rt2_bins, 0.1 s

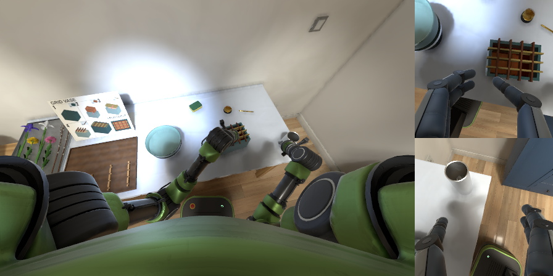R 381 -447 217, 19 -49 -85, -86 -49 9, 126, tips 0 -75 146, 12 74 147, -12 74 147. L 441 -81 258, 38 14 -91, 34 -94 0, 30, tips 0 24 146, 12 -23 147, -12 -23 147. Base. Camera 97 -1 909, 48 0 -88, 0 -100 0

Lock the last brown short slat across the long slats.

1 128 128 128 128 128 128 0 128 128 128 128 128 128 128 128 128 128 128 128 128 128 128 194 128 128 128 128 128 128 128 128 128 128 128 128
